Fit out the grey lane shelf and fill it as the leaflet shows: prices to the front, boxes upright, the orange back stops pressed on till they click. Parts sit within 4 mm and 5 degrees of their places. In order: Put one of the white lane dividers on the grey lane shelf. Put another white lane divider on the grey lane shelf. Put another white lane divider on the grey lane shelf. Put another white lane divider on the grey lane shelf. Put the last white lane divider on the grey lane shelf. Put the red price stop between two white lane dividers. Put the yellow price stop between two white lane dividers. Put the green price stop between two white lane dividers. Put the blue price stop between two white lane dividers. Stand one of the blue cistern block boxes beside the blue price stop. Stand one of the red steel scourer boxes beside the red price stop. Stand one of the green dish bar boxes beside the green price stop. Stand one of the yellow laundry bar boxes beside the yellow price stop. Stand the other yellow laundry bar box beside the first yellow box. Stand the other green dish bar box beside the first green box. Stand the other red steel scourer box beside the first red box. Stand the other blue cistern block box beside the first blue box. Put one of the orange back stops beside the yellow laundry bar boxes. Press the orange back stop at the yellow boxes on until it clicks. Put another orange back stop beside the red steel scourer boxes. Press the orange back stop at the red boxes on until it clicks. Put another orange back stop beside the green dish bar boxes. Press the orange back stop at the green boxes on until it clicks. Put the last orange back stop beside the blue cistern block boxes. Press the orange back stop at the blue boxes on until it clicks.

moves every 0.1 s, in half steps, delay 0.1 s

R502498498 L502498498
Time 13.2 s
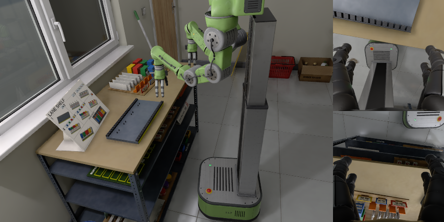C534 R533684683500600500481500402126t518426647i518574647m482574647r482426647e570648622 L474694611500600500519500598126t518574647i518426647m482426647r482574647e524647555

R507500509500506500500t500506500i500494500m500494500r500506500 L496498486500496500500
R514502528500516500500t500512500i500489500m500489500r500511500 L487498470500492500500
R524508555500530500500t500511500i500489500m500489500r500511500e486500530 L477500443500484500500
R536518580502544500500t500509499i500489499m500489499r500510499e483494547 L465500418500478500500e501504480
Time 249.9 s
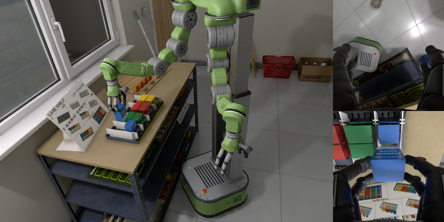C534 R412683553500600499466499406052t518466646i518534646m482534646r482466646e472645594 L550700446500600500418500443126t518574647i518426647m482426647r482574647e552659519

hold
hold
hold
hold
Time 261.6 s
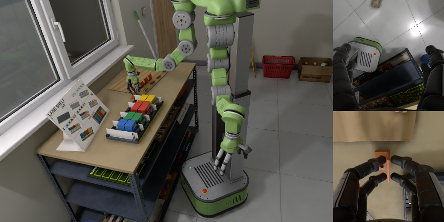C534 R418724664498600501590503456009t518488646i518513646m482512646r482488646e492659636 L549700445500600500418500443126t518574647i518426647m482426647r482574647e552659519

Rt500498500
R502498502r500499500
R503488504
R505472507
R512458527m500501500r500499500
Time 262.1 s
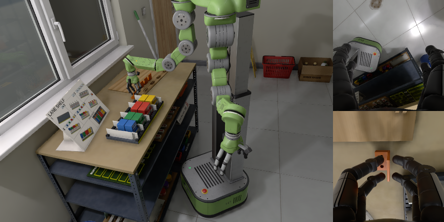C534 R418723664498600501590503456014t518485646i518515646m482514646r482486646e492659636 L549700445500600500418500443126t518574647i518426647m482426647r482574647e552659519

R523452557
R533456588
R541472611500500498500
R545488623497500496500
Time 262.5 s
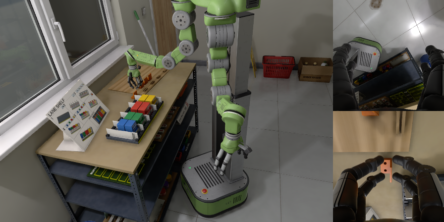C534 R422714674497600501590503456014t518485646i518515646m482515646r482485646e493656639 L549700445500600500418500443126t518574647i518426647m482426647r482574647e552659519

R545496627
R544500621
R543502609502502498500
R536504590
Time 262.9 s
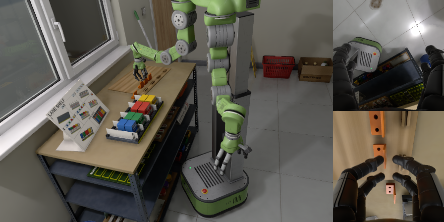C534 R431713700499600499590501456014t518485646i518515646m482515646r482485646e490653650 L549700445500600500418500443126t518574647i518426647m482426647r482574647e552659519

R526508563
R515508534
R506504515
hold
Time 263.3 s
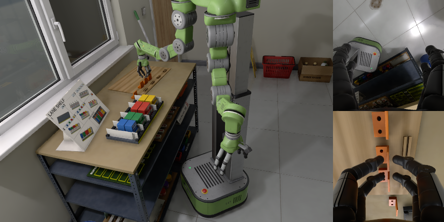C534 R436715714500600499589500455014t518485646i518515646m482515646r482485646e489651658 L549700445500600500418500443126t518574647i518426647m482426647r482574647e552659519

hold
R502498498
R502504498
R500516498500502500500
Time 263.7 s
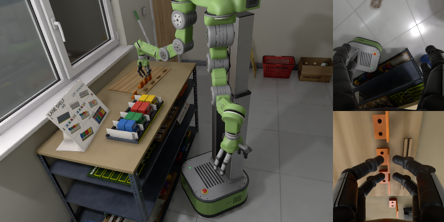C534 R436715715500600500589500455014t518485646i518515646m482515646r482485646e489651658 L549700445500600500418500443126t518574647i518426647m482426647r482574647e552659519

R500526498
R502532498
R502526500t500505500i500496500m500496500r500504500
R502514500502500500500
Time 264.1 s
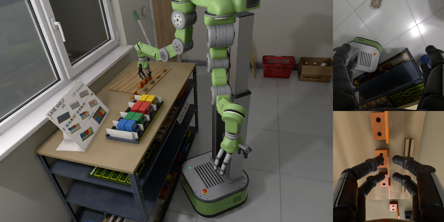C534 R436720714500600500589500454014t518485646i518515646m482515646r482485646e489652658 L549700445500600500418500443126t518574647i518426647m482426647r482574647e552659519

R502504500i500496500r500504500
Rt500505500i500496500m500496500r500505500
Ri500496500m500496500r500505500
Rt500505500i500496500m500496500r500505500
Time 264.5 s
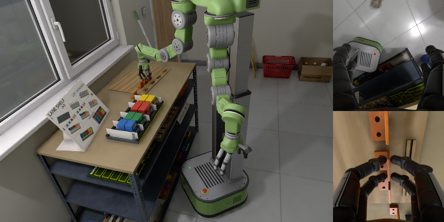C534 R436722714500600501589500454005t518490646i518511646m482511646r482489646e488652658 L549700445500600500418500443126t518574647i518426647m482426647r482574647e552659519

Rt500499500i500501500m500501500r500502500
Rt500506497i500491496m500492496r500508496
Rt500512494i500482491m500483492r500516492
Rt500517491i500476487m500477488r500522488
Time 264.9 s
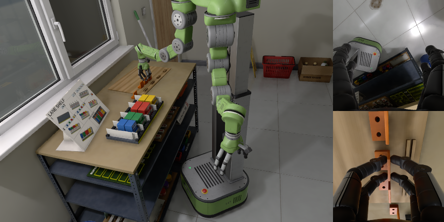C534 R436722714500600501589500454003t518492647i518510647m482510646r482492647e489652658 L549700445500600500418500443126t518574647i518426647m482426647r482574647e552659519

Ri500478488r500521489
Rt500515492
R502490500
R502470500
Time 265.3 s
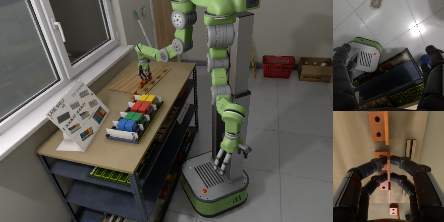C534 R436722714500600501589500454000t518493646i518509646m482508646r482493646e489652658 L549700445500600500418500443126t518574647i518426647m482426647r482574647e552659519

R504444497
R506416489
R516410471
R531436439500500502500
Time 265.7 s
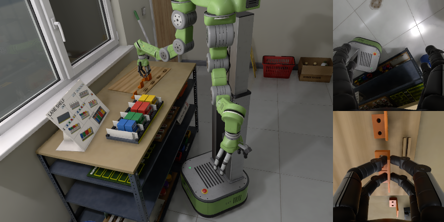C534 R436712714500600501589501454000t518493646i518509646m482508646r482493646e490651657 L549700445500600500418500443126t518574647i518426647m482426647r482574647e551659519

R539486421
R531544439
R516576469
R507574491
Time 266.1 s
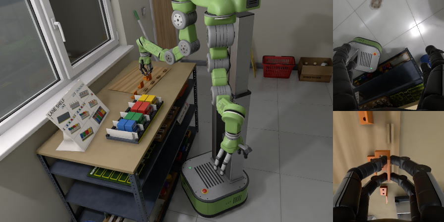C534 R442707701498600502589502454000t518493646i518509646m482508646r482493646e498654647 L549700445500600500418500443126t518574647i518426647m482426647r482574647e552659519

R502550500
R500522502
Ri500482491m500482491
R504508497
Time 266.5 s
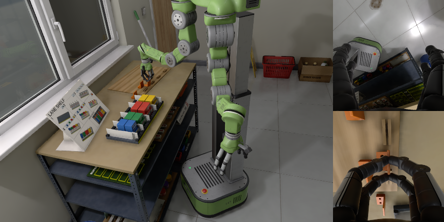C534 R443717700499600501589502454000t518496645i518506644m482506644r482495645e499657646 L549700445500600500418500443126t518574647i518426647m482426647r482574647e551659519

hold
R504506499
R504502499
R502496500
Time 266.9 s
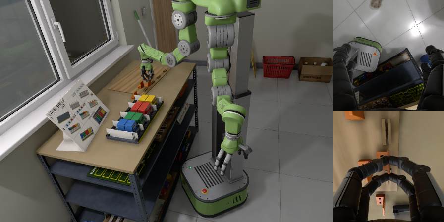C534 R443717700499600502589502454000t518496645i518506644m482506645r482495645e499657646 L549700445500600500418500443126t518574647i518426647m482426647r482574647e552659519

R502492500
R502486500t500511495i500483492m500484492r500516491
R502482500t500497499i500498498m500499498r500501497
R502482500500504500500t500479502i500520502m500520502r500479502
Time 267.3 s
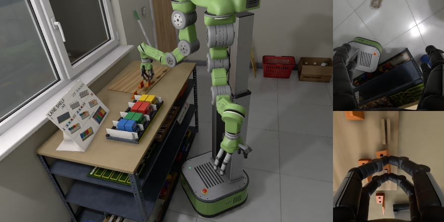C534 R443716700499600501589501454000t518496645i518506645m482506645r482495645e499657646 L549700445500600500418500443126t518574647i518426647m482426647r482574647e552659519

R500484500500510500500t500470501i500530502m500530502r500469502
R498486500498520500500t500473501i500529502m500528502
R496490501498538498500
R494494503497560496500t500495500
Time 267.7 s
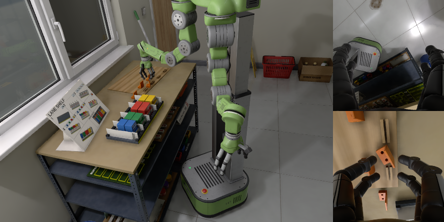C534 R443713700499600501585501448045t518468647i518530647m482529647r482470647e498656646 L549700445500600500418500443126t518574647i518426647m482426647r482574647e552659519

R490496501497584496500
R488498500499598494500
R488498500499606492500
R486498500499610492500
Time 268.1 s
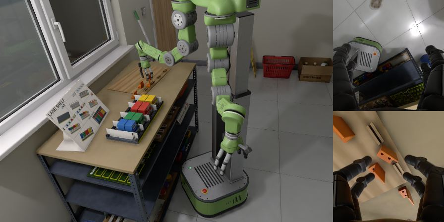C534 R441712700502600499545499411057t518463647i518537646m482536646r482464647e495656648 L549700445500600500418500443126t518574647i518426647m482426647r482574647e552659519

R488498502501604494500
R490500501503590493500
R492500501503568493500
R496498501501544496500
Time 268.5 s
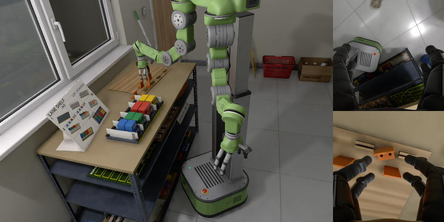C534 R438712700506600497474499404058t518463647i518537646m482536646r482464647e491656651 L549700445500600500418500443126t518574647i518426647m482426647r482574647e552659519

R500498500500522498500
hold
hold
R504498501500488502500
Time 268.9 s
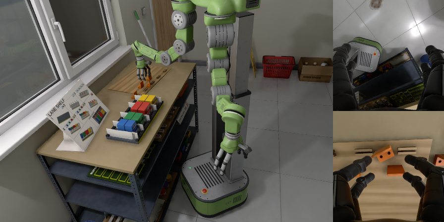C534 R437712700508600496454500411058t518463647i518537646m482536646r482464647e490656652 L549700445500600500418500443126t518574647i518426647m482426647r482574647e552659519

R506500501500474502500
R510504502500460500500
R513510504500452500500
R511514504500456500500
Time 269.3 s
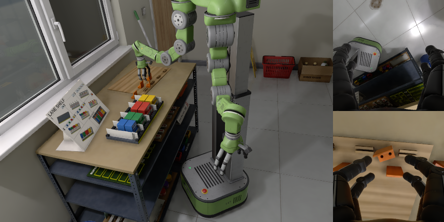C534 R438712700508600497469500405058t518463647i518537646m482536646r482464647e491656651 L549700445500600500418500443126t518574647i518426647m482426647r482574647e552659519

R509514503500468500500
R504508501
R502502500500496500500
hold
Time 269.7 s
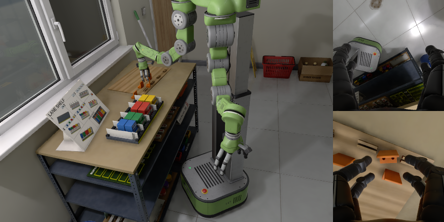C534 R440715701508600499492500400058t518463647i518537646m482536646r482464647e492656650 L549700445500600500418500443126t518574647i518426647m482426647r482574647e552659519

hold
R502510502500498500500
R502522502
R502528502502498500500
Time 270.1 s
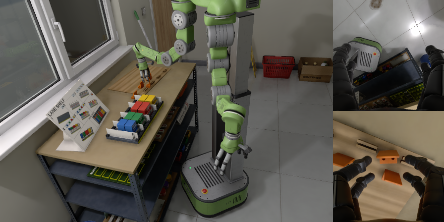C534 R440717701509600499493500400058t518463647i518537646m482536646r482464647e492657651 L549700445500600500418500443126t518574647i518426647m482426647r482574647e552659519

R502524500t500503500i500497500m500497500r500503500
R502514500500498502500t500508500i500492500m500492500r500509500
R502506500t500512500i500488500m500488500r500512500
Rt500512500i500488500m500488500r500513500
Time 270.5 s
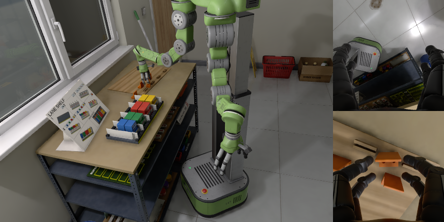C534 R440721701508600500494500400048t518468647i518533647m482532647r482468647e492658650 L549700445500600500418500443126t518574647i518426647m482426647r482574647e552659519

Rt500504500i500493500m500490500r500506500
Rt500499499i500501499m500495500r500506499
Rt500508497i500490497m500494498r500508497
Rt500521493i500474491m500479491r500524490
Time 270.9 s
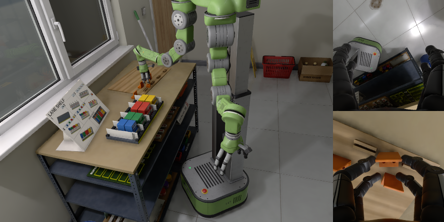C534 R440721701508600500495500400044t518471647i518530647m482521646r482478647e492658650 L549700445500600500418500443126t518574647i518426647m482426647r482574647e552659519

Rt500531488i500459483m500466482r500535482
Rt500533486i500455478m500467481r500533481
Rt500533486i500454478m500477487r500522487
Rt500532486m500478488r500521488
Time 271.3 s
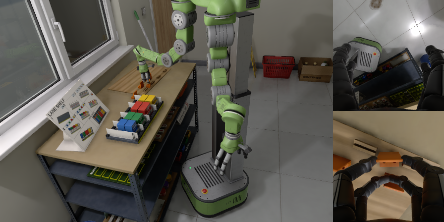C534 R440721701508600500495500400039t518474646i518529646m482506640r482496639e492658650 L549700445500600500418500443126t518574647i518426647m482426647r482574647e552659519

Ri500455479m500479488r500520488
R501484496t500530487i500456480m500480488r500519489
R500468486500502500500t500529488i500457481m500481489
R494452462500504500500i500458482m500482490r500518490
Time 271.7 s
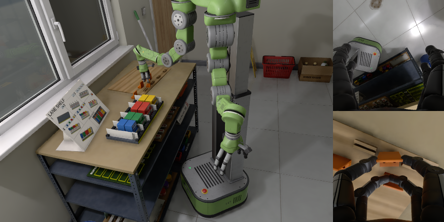C534 R439719701508600500494500400039t518474646i518530646m482506641r482496640e492658650 L549700445500600500418500443126t518574647i518426647m482426647r482574647e552659519

R490448437500506500500i500459482r500517490
R485450413500510500500t500528488
R480456396498512498500t500528489i500459483r500517491
R479462386498514498500
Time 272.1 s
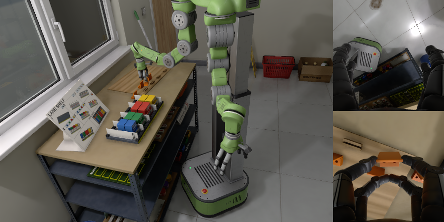C534 R437709687508600500489501401039t518474646i518530646m482506641r482496640e494657644 L549700445500600500418500443126t518574647i518426647m482426647r482574647e551659519

R479466384498514498500
R480468384496514501500i500460483m500483491
R479468384496514501500
R478470382496514499500
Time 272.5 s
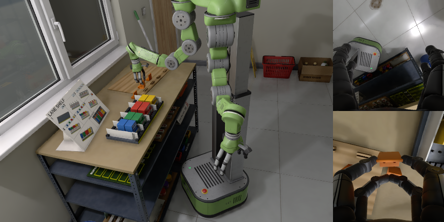C534 R433702663507600499479500402039t518474646i518530646m482506641r482496641e497657636 L549700445500600500418500443126t518574647i518426647m482426647r482574647e551659519

R478472382498514498500t500527490i500461484m500484491r500516491
R480486384498514500500r500515491
R481504388496512501500
R486536417496510499500t500526490r500515492
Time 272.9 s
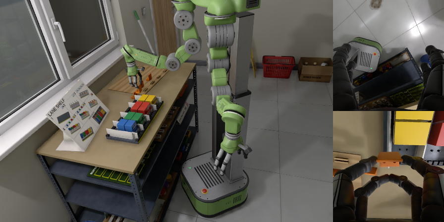C534 R428698639507600498470500405039t518474647i518530646m482506641r482496641e497656630 L549700445500600500418500443126t518574647i518426647m482426647r482574647e551659519

R491564453i500462485m500485492
R497564482
R501548496
R502524502
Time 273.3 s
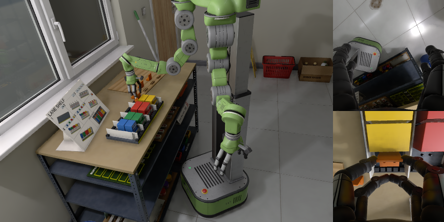C534 R426709629508600497467500406039t518474647i518530646m482506641r482496641e496662628 L549700445500600500418500443126t518574647i518426647m482426647r482574647e552659519

Ri500463485r500514492
hold
hold
hold
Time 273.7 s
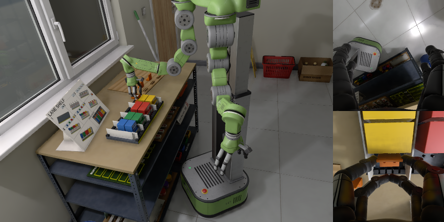C534 R427711629508600496467499406040t518474647i518530646m482506641r482496641e497664628 L549700445500600500418500443126t518574647i518426647m482426647r482574647e552659519

R500504500
R502510502502502502500
R502512502
R504510499
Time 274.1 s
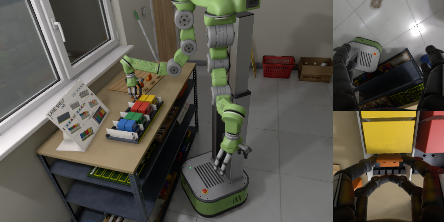C534 R426712629507600497466500406040t518474647i518530646m482506641r482496641e497664628 L549700445500600500418500443126t518574647i518426647m482426647r482574647e552659519

R502508500
R502510502
R502510502
R500508502
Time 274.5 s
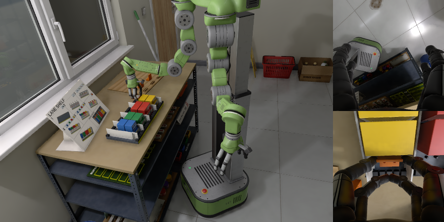C534 R427715629507600497466500406040t518474647i518530646m482506641r482496641e498665628 L549700445500600500418500443126t518574647i518426647m482426647r482574647e552659519

R500504502
R502504502
R502506502
R502508500
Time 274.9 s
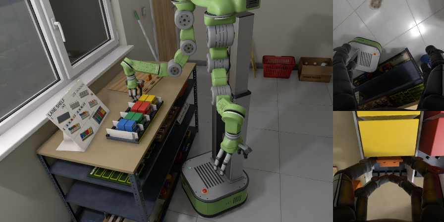C534 R427716629507600497466500406040t518474647i518530646m482506641r482496641e498665628 L549700445500600500418500443126t518574647i518426647m482426647r482574647e552659519

R502508500
R502508502
R500506502
hold
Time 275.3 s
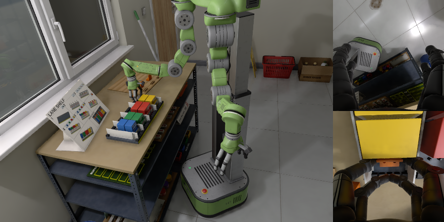C534 R427718629507600497466500406040t518474647i518530646m482506641r482496641e498666627 L549700445500600500418500443126t518574647i518426647m482426647r482574647e552659519

hold
R502502502t500523491i500466487m500487493r500513493
Rt500511497i500484496m500494497r500506497
Rt500499500i500500501m500500501r500500501
Rt500499500i500501500m500501500r500499500
Rt500498500i500501500m500501500r500498500
Ri500502499m500502499r500498499
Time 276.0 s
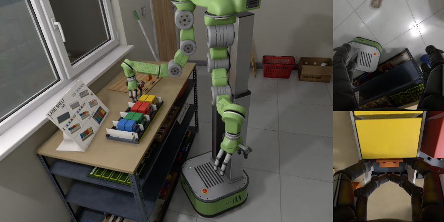C534 R427718629507600497466500406043t518472647i518532647m482508642r482494642e498666628 L549700445500600500418500443126t518574647i518426647m482426647r482574647e552659519

Rt500497500i500503500m500503500r500497500
Rt500492500i500509500m500518503r500482503
Rt500493500i500507500m500521504r500477505
Rt500497500i500503500m500519504r500479504
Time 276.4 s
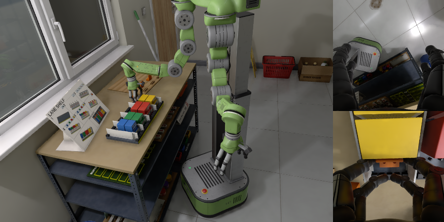C534 R427718629507600497466500406050t518469647i518535647m482513642r482489642e498666628 L549700445500600500418500443126t518574647i518426647m482426647r482574647e552659519

Rt500501500i500499500m500511502r500487502
Ri500498500m500506501r500494501
R500496500r500497501
R498496500502500502500i500498500r500498501
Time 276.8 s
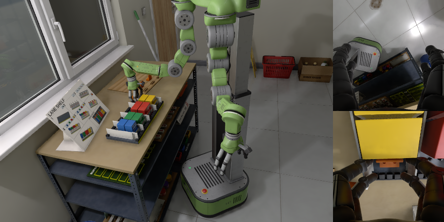C534 R427718629507600497466500406056t518466647i518538647m482531646r482469646e498666628 L549700445500600500418500443126t518574647i518426647m482426647r482574647e552659519

R496498503503500504500i500497500
R494500503503500508500i500496500
R492498503503500510500t500501500i500499500m500499500r500501500
R492498503503500510500t500507500i500495500m500494500r500507500
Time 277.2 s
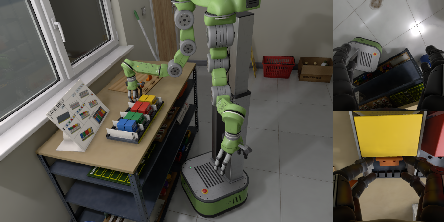C534 R425718629505600499466501406053t518466647i518535647m482533646r482467647e499666627 L549700445500600500418500443126t518574647i518426647m482426647r482574647e552659519

R492498503501500508500t500512500i500490500m500488500r500512500
R492500503501500508500t500512500i500488500m500488500r500512500
R492500503503500508500t500512500i500488500m500488500r500513500
R496502503503500506500t500505500i500488500m500490500r500506500
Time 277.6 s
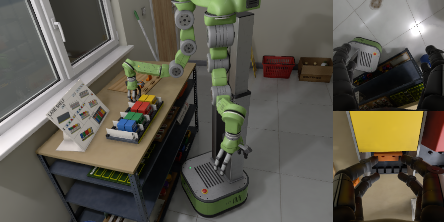C534 R423718630499600501466500406035t518477647i518527647m482524646r482476647e500667627 L549700445500600500418500443126t518574647i518426647m482426647r482574647e552659519

R498506502t500505500i500495500m500495500r500506500
R500510502500500502500t500504500i500494500m500496500r500504500
R502510502t500504498i500495498m500496498r500506498
R502510502t500501500i500499500m500499500r500501500
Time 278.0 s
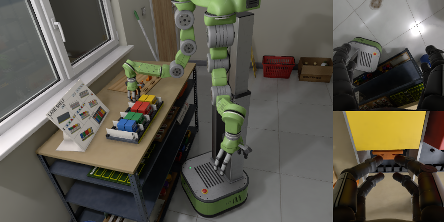C534 R422719630496600502466501406018t518484647i518518647m482515646r482484647e501667627 L549700445500600500418500443126t518574647i518426647m482426647r482574647e552659519

R502510502i500498500
R500510502t500500501m500501501r500499501
R500512502
R502512502
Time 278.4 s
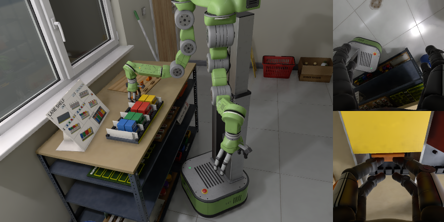C534 R422721630496600502466500406014t518485647i518515647m482514646r482486647e501668627 L549700445500600500418500443126t518574647i518426647m482426647r482574647e552659519

R504512499
R502510500
R502510502
R502514502
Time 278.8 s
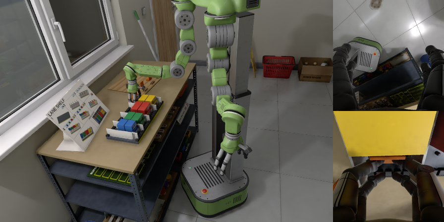C534 R422723630496600502466500406012t518486647i518514646m482514646r482486647e502668627 L549700445500600500418500443126t518574647i518426647m482426647r482574647e552659519

R502518502
R502524502
R502526502
R498502502
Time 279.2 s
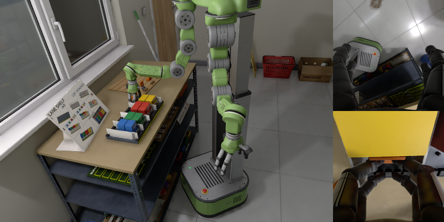C534 R422724630496600502466501406012t519486646i518514646m482514646r482486647e501668627 L549700445500600500418500443126t518574647i518426647m482426647r482574647e551659519

R500502502i500499500m500498499r500503499
Rt500504498i500494498m500492497r500508497
Rt500507497i500489496m500488496r500511495
hold
